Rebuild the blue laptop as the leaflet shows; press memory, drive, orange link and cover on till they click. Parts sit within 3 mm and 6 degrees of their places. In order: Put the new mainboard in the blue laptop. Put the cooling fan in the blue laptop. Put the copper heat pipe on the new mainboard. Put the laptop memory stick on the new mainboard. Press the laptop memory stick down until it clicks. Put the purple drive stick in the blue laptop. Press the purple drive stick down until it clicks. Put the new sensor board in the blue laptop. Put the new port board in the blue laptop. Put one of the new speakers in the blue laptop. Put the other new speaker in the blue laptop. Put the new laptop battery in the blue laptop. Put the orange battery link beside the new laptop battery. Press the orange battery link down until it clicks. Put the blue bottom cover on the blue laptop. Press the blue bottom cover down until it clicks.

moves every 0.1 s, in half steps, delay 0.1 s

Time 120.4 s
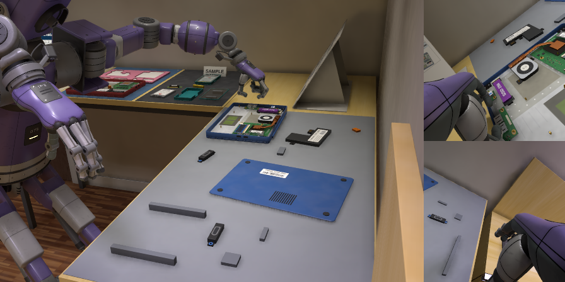C523 R437573408500600500582500443096t515488623i521606624m504606625r487607622e355558395 L530615612496600500412496548019t517477607i517430608m506457574r490460566e439554624

L473488438500562503500
L473488435500564503500t500498500
L471490434502564501500t500501499i500502499
L470490436502564501500t500497499i501505498m500500498r500500498
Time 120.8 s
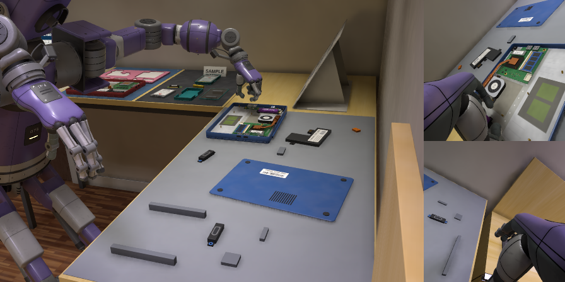C523 R437573408500600500582500443096t515488623i521606624m504606625r487607622e355558395 L524613599496600504443494582016t517475606i517432608m506457574r490460566e442555623

L472490437502564501500t500501500i500501500m500500501r500500501
L472492437502564501500t500497499i500503499m500500499r500500499
L471494434502564501500t500500501i499497501m500500501r500500501
L472496437502564501500i500498500
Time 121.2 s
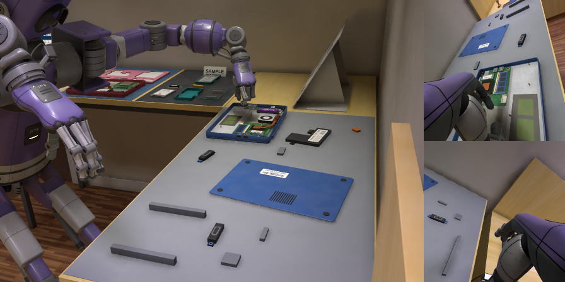C523 R437573408500600500582500443096t515488623i521606624m504606625r487607622e355558395 L518611585498600507487493599013t517474606i517435607m506457573r490460565e448556620

L471496439502562501500
L472496437502562501500i500499500
L470498436502564501500
L470500436503564500500
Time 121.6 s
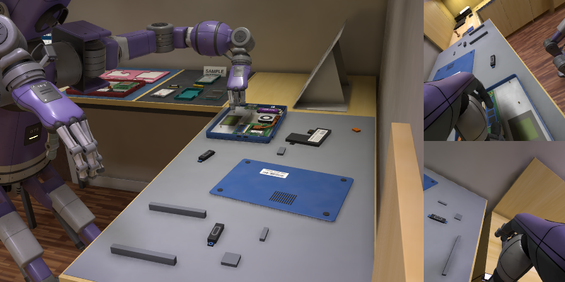C523 R437573408500600500582500443096t515488623i521606624m504606625r487607622e355558395 L512610571502600508535492593015t517474607i517432608m506457574r490460566e455558615

L472500440503562500500
L472500437501562498500
L472502437500562500500
L470504436500564500500e537506463
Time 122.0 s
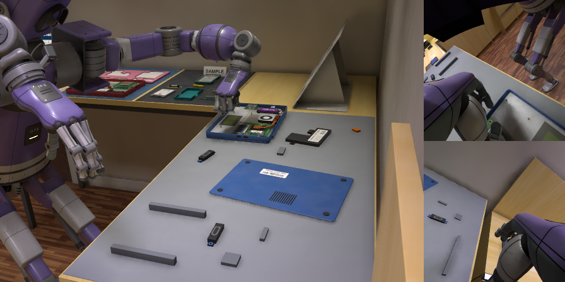C523 R437573408500600500582500443096t515488623i521606624m504606625r487607622e355558395 L506610558507599508572490568015t517474607i517432608m506457574r490460566e463560608

L470504436501564498500e539500457
L471504439501562498500e534506458
L470506436501564498500e537512450
L472508440500562500500e534508450
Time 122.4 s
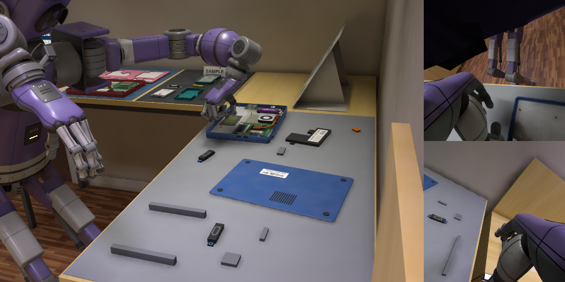C523 R437572408500600500582500443096t515488623i521606624m504606625r487607622e355558395 L500611545511599504595488527015t517474607i517432608m506457574r490460566e471562599

L472508437498564499500
L472508437498564499500
L471510439500562497500
L471510439500564497500
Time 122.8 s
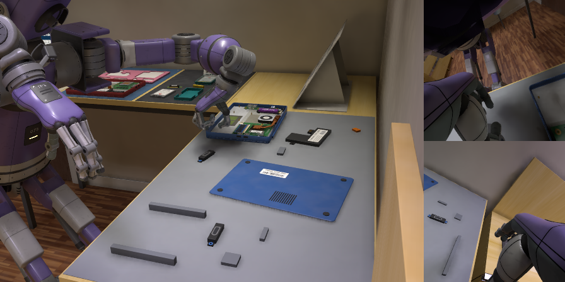C523 R437573408500600500582500443096t515488623i521606624m504606625r487607622e355558395 L494613531513599498597487480015t517474607i517432608m506457574r490460566e478563587

L474512441498560499500e525498439
L478524452500548500500e518494451
L487532468500532500500e512502464
L493524485500518500500e505504484
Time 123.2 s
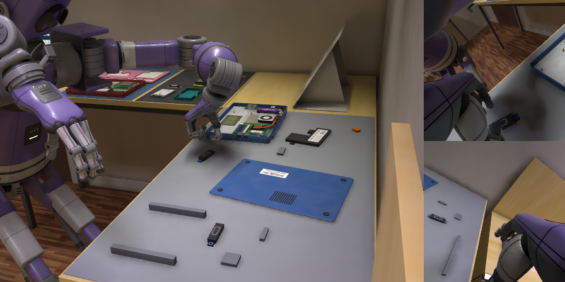C523 R437573408500600500582500443096t515488623i521606624m504606625r487607622e355558395 L489618520512599493584486447015t517474607i517432608m506457574r490460566e482564576

L498510496
hold
hold
L500516500498498499500
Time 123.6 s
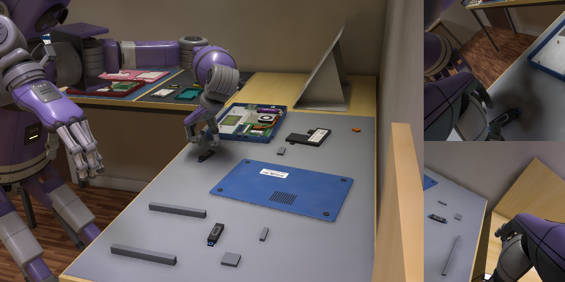C523 R437573408500600500582500443096t515488623i521606624m504606625r487607622e355558395 L489619520512599493582486445015t517474607i517432608m506457574r490460566e482564575

L500532500
L500536500500498500500
L500530500
L500518500
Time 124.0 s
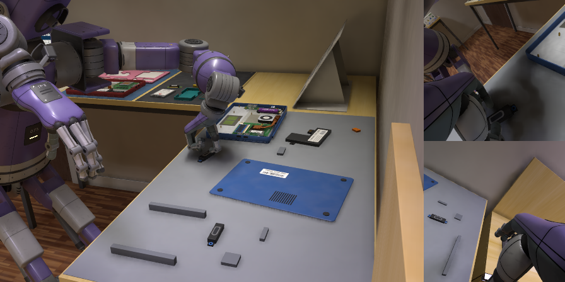C523 R437573408500600500582500443096t515488623i521606624m504606625r487607622e355558395 L489626520512599492583486446015t517474607i517432608m506457574r490460566e482567575

hold
hold
Lt501497499i500503500
Lt501495499i501505500
hold
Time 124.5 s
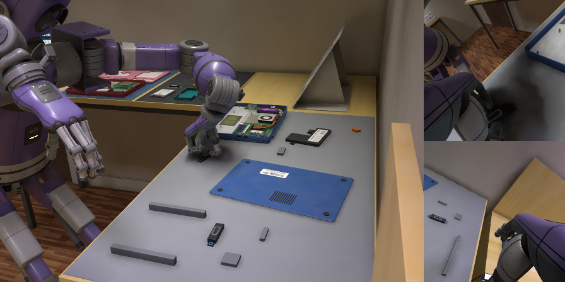C523 R437573408500600500582500443096t515488623i521606624m504606625r487607622e355558395 L489626520512599492583486446011t517472606i517434608m506457574r490460566e482567575

Lt500497500i500505500
Li500505500
Lt500499500i500505500
Lt500498500i501505500
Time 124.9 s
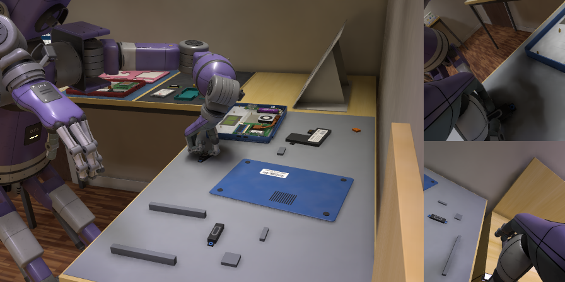C523 R437573408500600500582500443096t515488623i521606624m504606625r487607622e355558395 L489626520512599492583486446006t517469606i518440608m506457574r490460566e482567575

Lt500500499i500501499
Lt501496498i501504498m500500498r500500498
Lt501492496i501507496m500500497r500500497
Lt501491496i502508495m500500497
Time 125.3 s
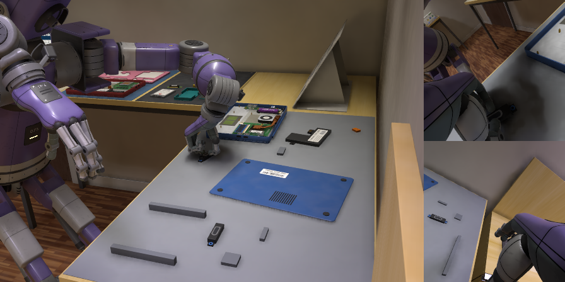C523 R437573408500600500582500443096t515488623i521606624m504606625r487607622e355558395 L489626520512599492583486446005t518469607i518440608m506457572r490459564e482567575

L500494500t501490495i502510495m500500497r500500497
L500488500t500490495m500500497r500500497
L500478500m500500497
L500470500m500500497r500500497
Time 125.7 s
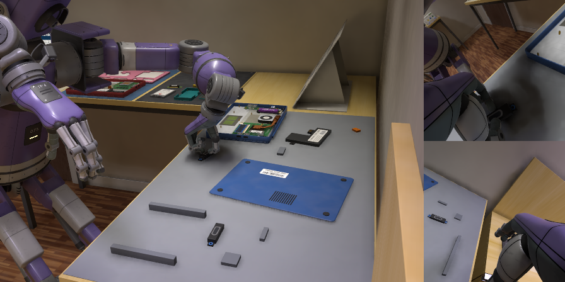C523 R437573408500600500582500443096t515488623i521606624m504606625r487607622e355558395 L489624520512599492583486446005t518469607i519440608m506457568r490459561e482566575

L500462500
L500460500m500500497r500499497
L499474502
L500490500
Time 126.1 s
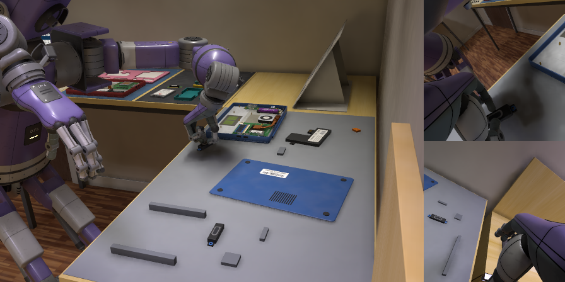C523 R437573408500600500582500443096t515488623i521606624m504606625r487607622e355558395 L489617520512599492583486446005t517468607i519440608m506457565r490459557e482564576

Lm500499498r500499499
hold
L500500503500496500500
L504498518500482500500
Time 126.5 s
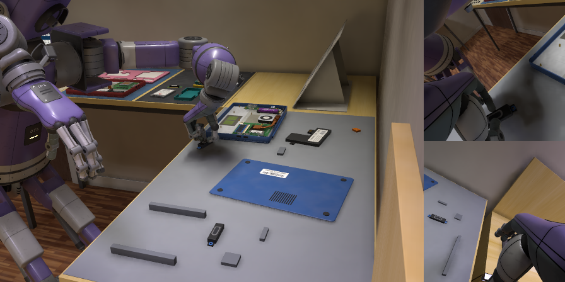C523 R437573408500600500582500443096t515488623i521606624m504606625r487607622e355558395 L489616520512599492583486447005t517468607i519440608m506456563r490458557e482564576

L510494534500464500500t501490495m500499499r500499499e488490541
L514490548500450500500e481490553
L517488555500442500500e475490561
L517490555500440500500
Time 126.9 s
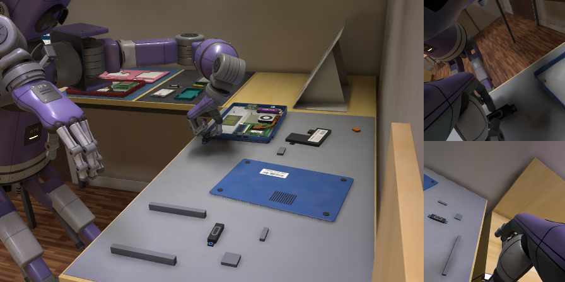C523 R437572408500600500582500443096t515488623i521606624m504606625r487607622e355558395 L492615529514599497596486477006t517468607i519440608m506455562r490457556e478562586

L517492557500440500500
L517492557500440500500
L517492557500440500500
L518494556502440501500
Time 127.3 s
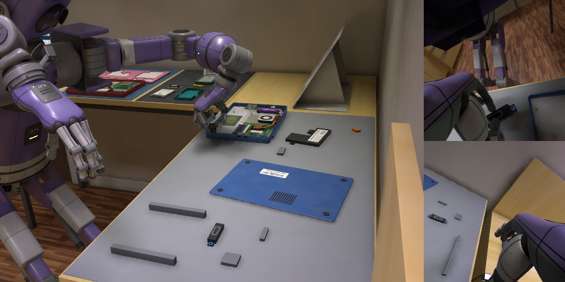C523 R437573408500600500582500443096t515488623i521606624m504606625r487607622e355558395 L495613542514599503597486522006t517468607i519440608m506455562r490457556e470561599

L517494555502440501500
L517494555501440498500
L517496557501440498500
L517496557500440500500
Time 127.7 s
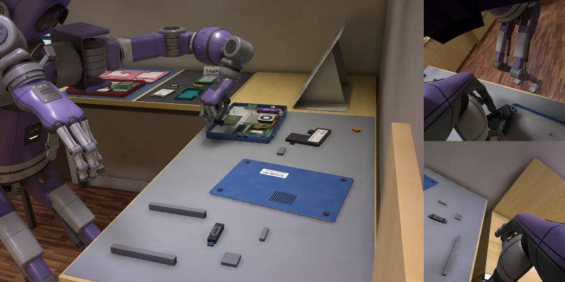C523 R437573408500600500582500443096t515488623i521606624m504606625r487607622e355558395 L499612554511599510577485562006t517468607i519440608m506455562r490457556e461559610

L518498556500442500500
L519498559500440500500
L517500557500440500500
L517500557500440500500
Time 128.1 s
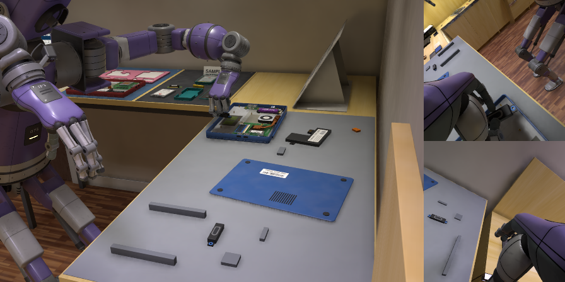C523 R437573408500600500582500443096t515488623i521606624m504606625r487607622e355558395 L503611567505599514543486589006t517468607i519440608m506455562r490457556e452557617

L518502556500440500500e459498529
L518502556500440500500e459502525
L519502559500438500500
L518504560502440501500
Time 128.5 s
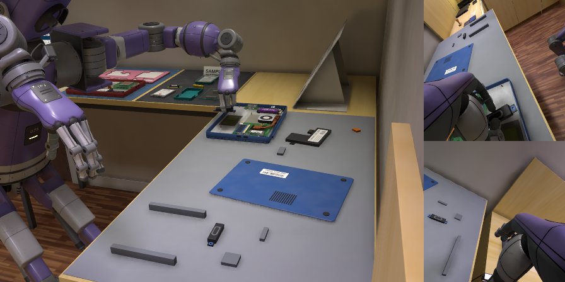C523 R437573408500600500582500443096t515488623i521606624m504606625r487607622e355558395 L506612579498599514499486599006t517468607i519440608m506455562r490457556e443557623

L519506559502442501500
L520506557500442500500
L519506559500440500500
L516506559500438500500
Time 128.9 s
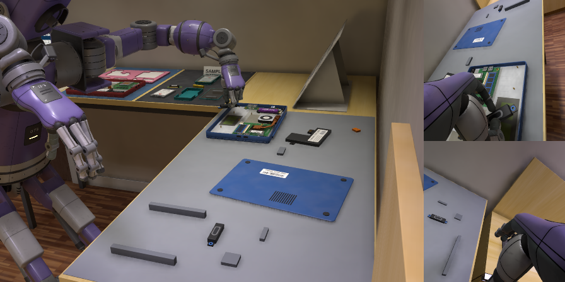C523 R437573408500600500582500443096t515488623i521606624m504606625r487607622e355558395 L510613591491599512457485589006t517468607i519440608m506455562r490457556e436555626

L516508559500438500500e469500512
L518510560501440498500e476500509
L521510560501440498500
L519512559500440500500t502490494i501510495
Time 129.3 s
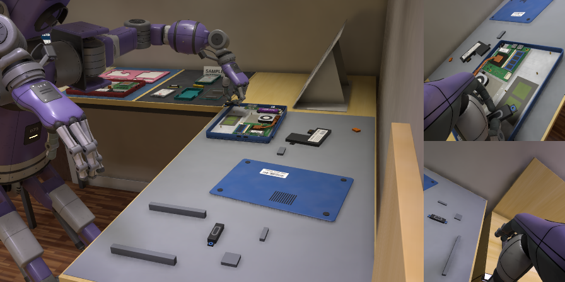C523 R437572408500600500582500443096t515488623i521606624m504606625r487607622e355558395 L514615604486599507422485561006t517468607i519440608m506455562r490457556e431554627

L517512555500444500500
L512522544500456500500
L507530530500470500500
L503522512501484498500
